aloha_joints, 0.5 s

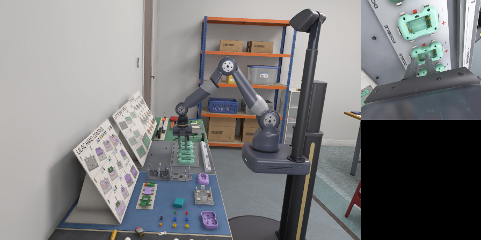R joints 5 46 86 0 52 85, 518 -41 38, -6 0 -100, -100 0 6, 23. Torso joints 469. Base. Camera 542 1524 582, 0 -97 -24, -100 -1 4
[0.090, 0.805, 1.494, -0.001, 0.902, 1.482, 0.21, 0.469, 0.000, 0.000, 0.000]

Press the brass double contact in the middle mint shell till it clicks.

[0.086, 0.876, 1.374, -0.004, 1.005, 1.488, 0.21, 0.469, 0.000, 0.000, 0.000]
